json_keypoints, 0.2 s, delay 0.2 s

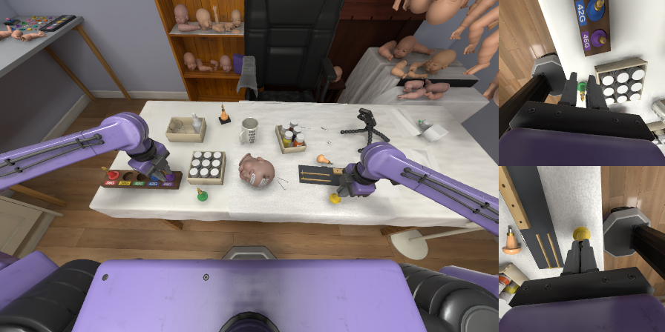R 353 -335 95, 0 0 -100, -100 1 0, 7. L 394 289 156, 0 1 -100, 91 -42 0, 20. Base. Head 0 58. Camera 118 -1 651, 53 0 -85, 0 -100 0
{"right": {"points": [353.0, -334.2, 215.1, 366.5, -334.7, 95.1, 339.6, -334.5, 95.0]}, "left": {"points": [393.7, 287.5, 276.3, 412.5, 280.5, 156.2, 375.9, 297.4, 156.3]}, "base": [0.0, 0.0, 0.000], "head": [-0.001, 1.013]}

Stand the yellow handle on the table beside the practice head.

{"right": {"points": [354.5, -209.7, 223.8, 364.3, -210.1, 103.8, 344.3, -210.0, 103.8]}, "left": {"points": [371.6, 193.5, 263.2, 392.1, 192.6, 143.3, 351.8, 193.5, 143.2]}, "base": [0.1, 0.0, 0.000], "head": [-0.002, 1.011]}
